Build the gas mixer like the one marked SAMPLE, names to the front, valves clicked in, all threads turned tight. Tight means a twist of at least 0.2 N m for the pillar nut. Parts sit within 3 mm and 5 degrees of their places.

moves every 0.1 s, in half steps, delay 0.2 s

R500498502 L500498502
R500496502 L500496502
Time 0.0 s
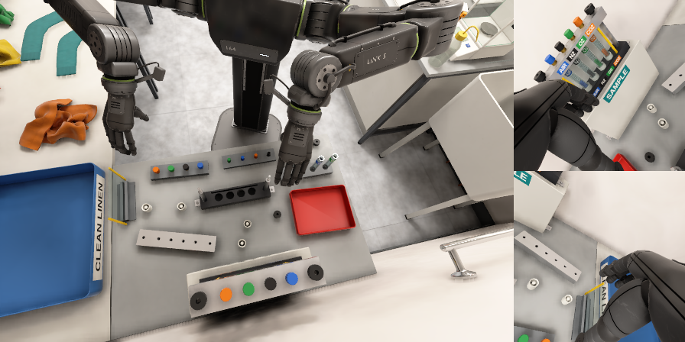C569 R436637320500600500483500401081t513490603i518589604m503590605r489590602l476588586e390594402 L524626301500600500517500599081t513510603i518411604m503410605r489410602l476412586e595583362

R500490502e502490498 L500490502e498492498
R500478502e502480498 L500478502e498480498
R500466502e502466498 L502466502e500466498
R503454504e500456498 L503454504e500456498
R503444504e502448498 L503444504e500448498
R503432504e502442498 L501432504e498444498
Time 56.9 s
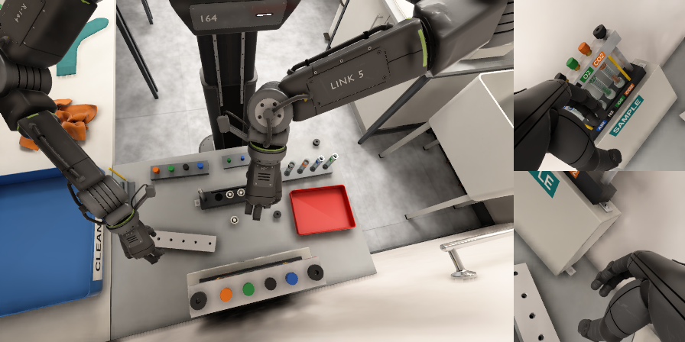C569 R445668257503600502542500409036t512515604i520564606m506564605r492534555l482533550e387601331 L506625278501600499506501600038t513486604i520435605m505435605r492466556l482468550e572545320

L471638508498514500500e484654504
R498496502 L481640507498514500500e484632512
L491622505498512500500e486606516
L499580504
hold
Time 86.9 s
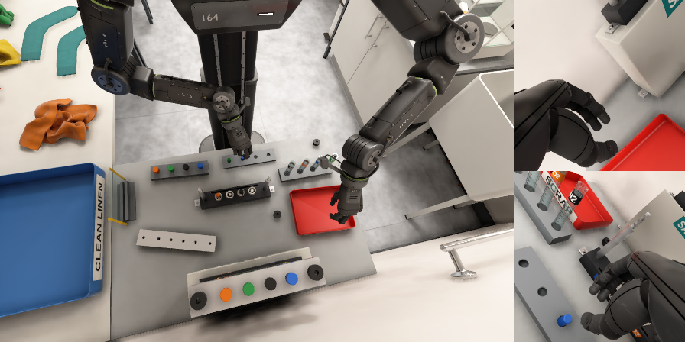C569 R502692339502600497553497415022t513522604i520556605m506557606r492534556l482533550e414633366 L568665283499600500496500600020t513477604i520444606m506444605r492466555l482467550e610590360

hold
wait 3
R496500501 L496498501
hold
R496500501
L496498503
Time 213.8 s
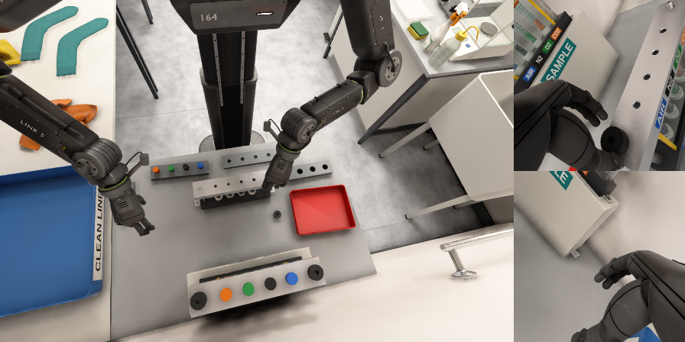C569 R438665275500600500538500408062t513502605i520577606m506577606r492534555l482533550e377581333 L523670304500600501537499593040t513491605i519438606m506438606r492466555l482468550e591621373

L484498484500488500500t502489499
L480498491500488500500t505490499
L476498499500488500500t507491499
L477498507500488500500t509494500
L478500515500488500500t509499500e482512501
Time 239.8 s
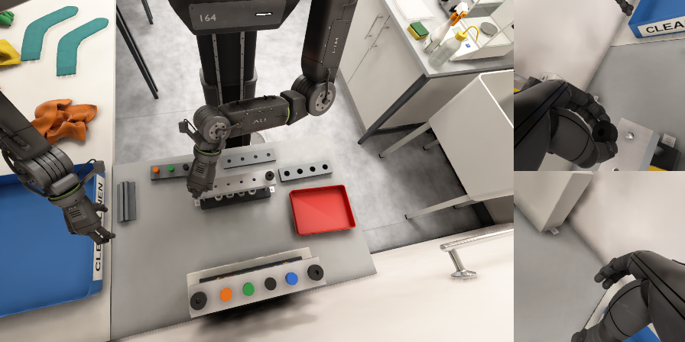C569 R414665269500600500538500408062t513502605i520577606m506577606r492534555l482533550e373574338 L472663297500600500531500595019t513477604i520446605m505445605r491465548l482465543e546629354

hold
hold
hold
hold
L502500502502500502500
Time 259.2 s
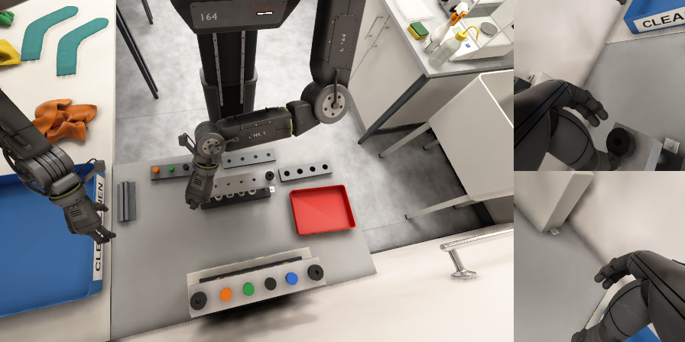C569 R415665270500600500538500408062t513502605i520577606m506577606r492534555l482533550e373574338 L471670292501600501534499594038t510489605i520438605m505438605r492467555l482467550e550619339

L513498490498500502500t508480495
L507498479t507491498
L495498464t499512504
L469498466t497519505
L449498481t496518504
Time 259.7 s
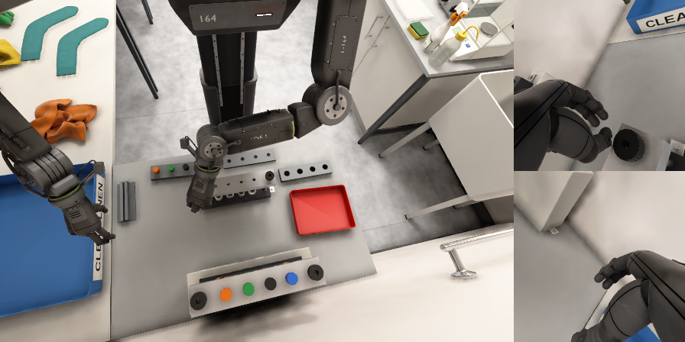C569 R414666269500600500538500408062t513502605i520577606m506577606r492534555l482533550e373574338 L472670289500600500534500594012t516463599i520438605m505438605r492467555l482467550e551619339

L441498512
L447498540498500500500e461504508
L475498562t500502500e492512515
L504498570t500501500e521518519
L536502555e545518518
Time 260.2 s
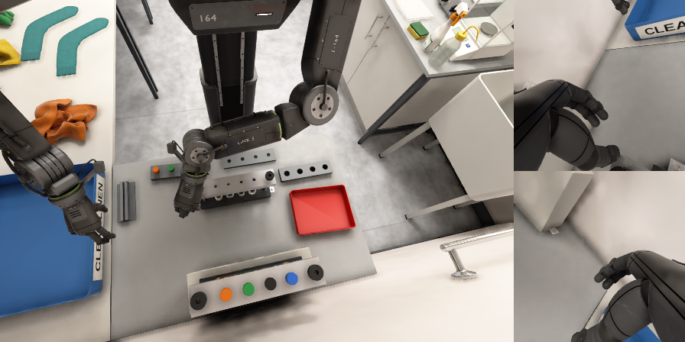C569 R414665269500600500538500408062t513502605i520577606m506577606r492534555l482533550e373574338 L464670287500600500534500594032t513482604i520438605m505438605r492467555l482467550e542618338

L555504535
L549504515
L531502506
hold
hold
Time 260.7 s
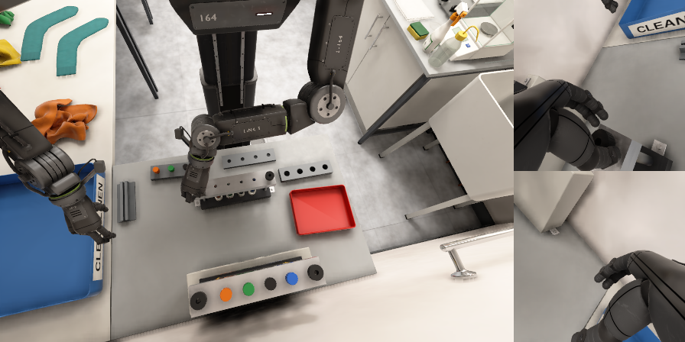C569 R415665269500600500538500408062t513502605i520577606m506577606r492534555l482533550e373574338 L469671296500600499534501594033t513483604i520438605m505438605r492467555l482467550e550621341

hold
hold
hold
hold
L502500502
L502500502
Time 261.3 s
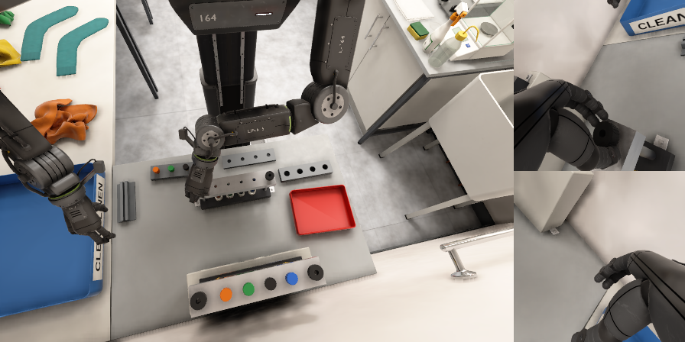C569 R415665269500600500538500408062t513502605i520577606m506577606r492534555l482533550e373574338 L470671296500600500534500594033t513483604i520438605m505438605r492467555l482467550e551621341

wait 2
L503496506t500495500i500505500m500505500
L503494510
Lt500495500m500506500
Lt500495500i500505500m500506500
Li500501500m500506500
Lt500499500m500502499
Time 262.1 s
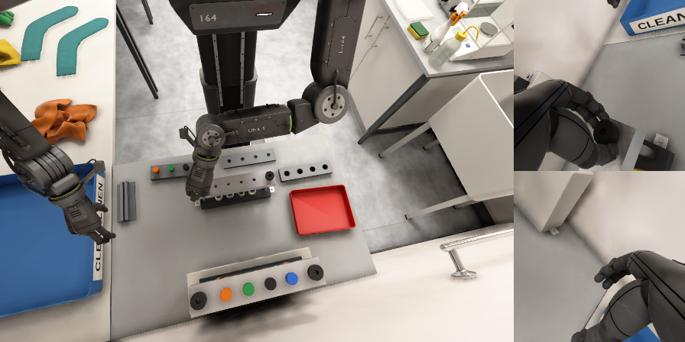C569 R415665269500600500538500408062t513502605i520577606m506577606r492534555l482533550e373574338 L470670297500600500534500594024t513479605i520443605m505443606r492467555l482467550e552621342

Lt500492498i499504499m500504498l500500499
L501500504500502500500t501485495i499507498m500507496r500500498l500500498
L501498504500516500500t501482494i499509497m500510496
L500498502500530500500r500500497l501500498
L502498502500542500500t501483494i499509497m499511496l501500498
L502498502500548502500i498509498r500500498
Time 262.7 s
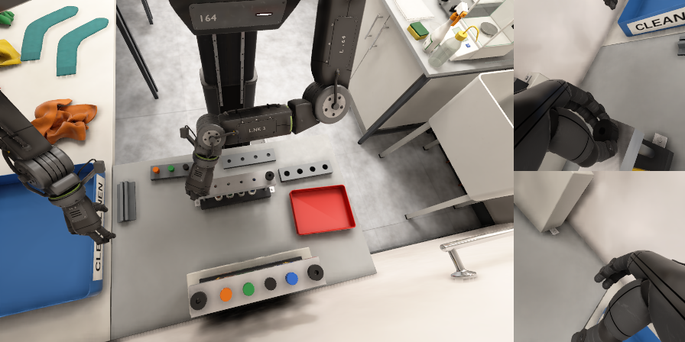C569 R415665269500600500538500408062t513502605i520577606m506577606r492534555l482533550e373574338 L470670297500600500538500593019t513476604i520444605m506445605r492467553l482467548e552621342

L502498502500550502500r500500498l500500498
L501496504500550500500e524464468
L501498504500550500500t496483495m501508497r500500498l500500498
L501498504500550500500
L501498504500552500500
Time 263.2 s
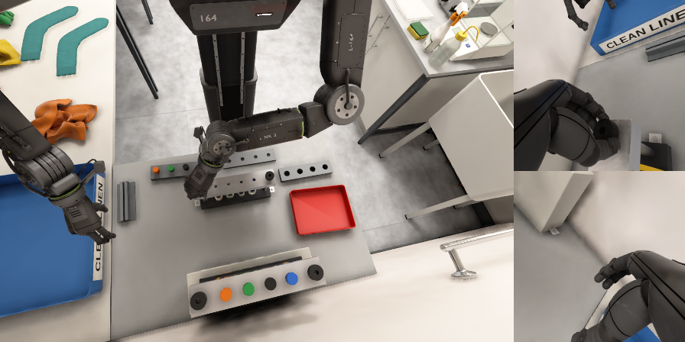C569 R415665269500600500538500408062t513502605i520577606m506577606r492534555l482533550e373574338 L470670297500600500566500576018t518476604i519444605m504447605r492467550l482467545e557616338

L501498504500552500500t493482494i500510497r500499499l500499499
L499498506500552500500
L499498506500550500500
L499498508502550502500
L499496508502548502500t496483494i499511497m500506498r500499499l500499499
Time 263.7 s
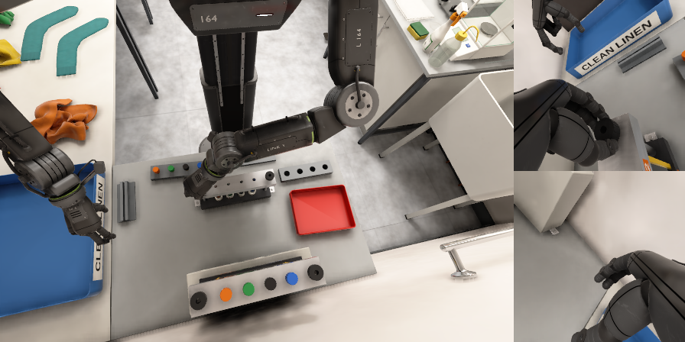C569 R415665269500600500538500408062t513502605i520577606m506577606r492534555l482533550e373574338 L471671296500600499588500548017t514475604i520443605m505448605r492466549l482466544e560608331

L499496508500536502500e490464475
hold
L499496508500510500500
Lt494483494m501504498r499499499
hold
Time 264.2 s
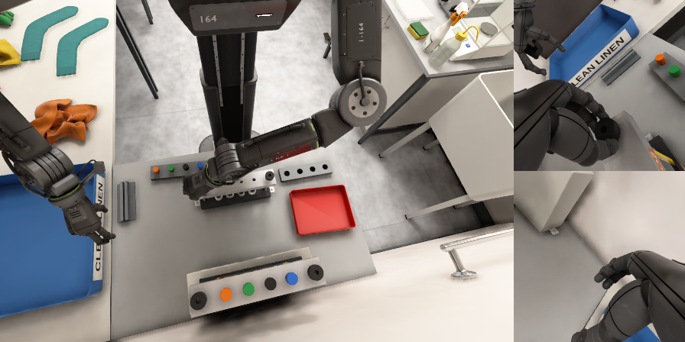C569 R415665269500600500538500408062t513502605i520577606m506577606r492534555l482533550e373574339 L471671296499600500597501526017t515476604i520443605m504449605r492465548l482465543e559601326

L499498510
hold
Re501512504
Re499518510
Re500524512
Re498524516 Lt493483494r500499500
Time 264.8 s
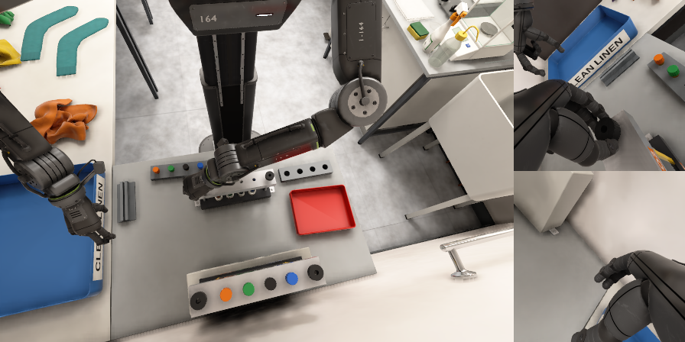C569 R415665269500600500538500408062t513502605i520577606m506577606r492534555l482533550e373574339 L471671296500600500597500525017t515476604i520443605m505448605r491465547l482465543e559600325

Re499526518
Re499528520
Re501532520
Re501536524
Re503540524
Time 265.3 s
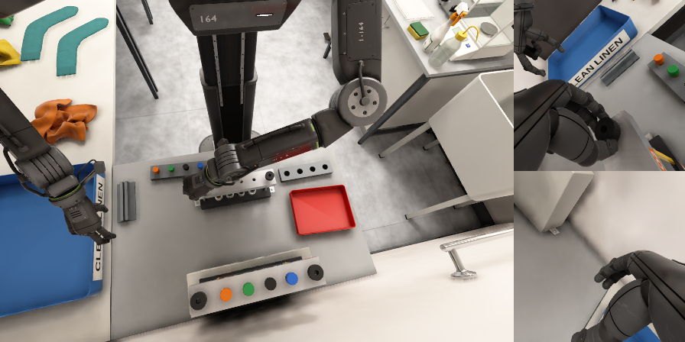C569 R415665269500600500538500408062t513502605i520577606m506577606r492534555l482533550e372578342 L471671296500600500597500525017t514476604i520443605m505448605r491464547l482465543e559600325

Re506548529
Re509558535 Lt492484494
Re514570542
R501496504e523584549
Re524574541
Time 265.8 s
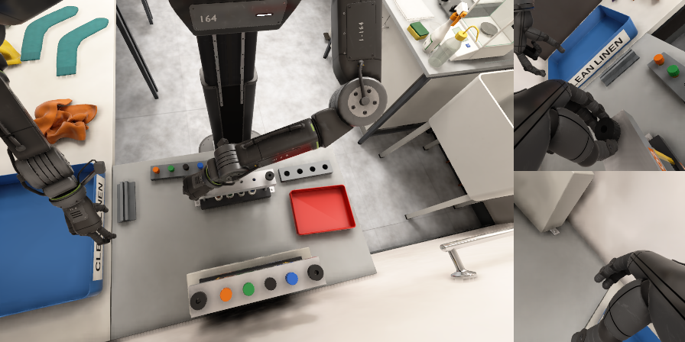C569 R415665269500600500538500408062t513502605i520577606m506577606r492534555l482533550e373586348 L471671296500600500597500525017t514476604i520443605m505448605r491464547l482465543e559600325

hold
hold
R501498504
hold
hold
